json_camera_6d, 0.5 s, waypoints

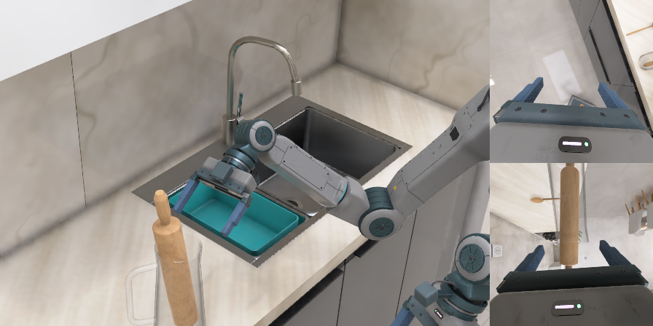R -85 112 1644, -51 81 -30, 82 35 -45, 110. L 251 308 1218, -43 83 36, -41 -53 74, 110. Camera 1342, 3 -82 -57
{"right": {"position": [-0.085, 0.112, 1.644], "rotation": [0.261, 0.476, 0.840, 0.821, 0.348, -0.453], "gripper": 0.110}, "left": {"position": [0.251, 0.308, 1.218], "rotation": [-0.805, -0.164, -0.570, -0.413, -0.535, 0.737], "gripper": 0.110}}

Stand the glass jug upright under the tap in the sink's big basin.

{"right": {"position": [-0.134, 0.193, 1.612], "rotation": [0.256, 0.481, 0.838, 0.821, 0.350, -0.452], "gripper": 0.110}, "left": {"position": [0.251, 0.308, 1.218], "rotation": [-0.804, -0.165, -0.571, -0.413, -0.535, 0.737], "gripper": 0.110}}
